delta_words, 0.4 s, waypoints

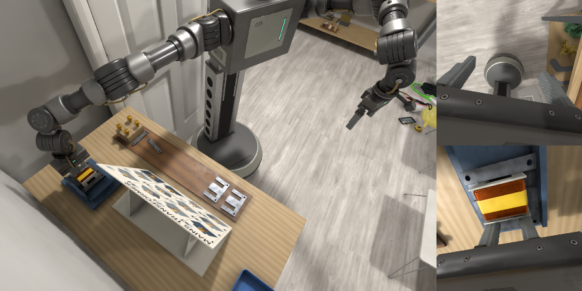R -470 846 439, 0 100 0, -58 0 -81, 32. L 559 621 572, 0 100 0, -84 0 -55, 110. Base. Camera 901, 5 82 57, 100 -7 0

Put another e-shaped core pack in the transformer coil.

R up 1 open 15 L right 0 B500500500
